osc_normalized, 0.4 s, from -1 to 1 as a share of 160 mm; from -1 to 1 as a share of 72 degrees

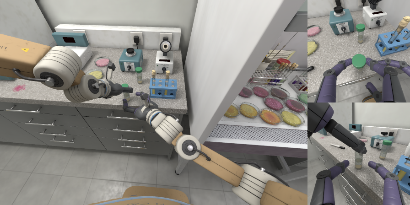R 470 133 66, 72 67 -21, 68 -73 0, 47, tips 0 -32 146, 0 32 147. L 506 172 91, 74 -18 -64, -23 -97 0, 29, tips 0 24 146, 0 -22 147. Camera 97 8 480, 65 5 -76, 8 -100 0

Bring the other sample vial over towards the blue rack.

[0.000, 0.001, 0.000, 0.000, 0.000, 0.000, 0.25, 0.000, 0.000, 0.000, 0.000, 0.000, 0.000, 0.002, 0.003, -0.004, 0.000, 0.000, 0.000, 0.45, 0.000, 0.081, 0.016, 0.000, -0.111, 0.030]
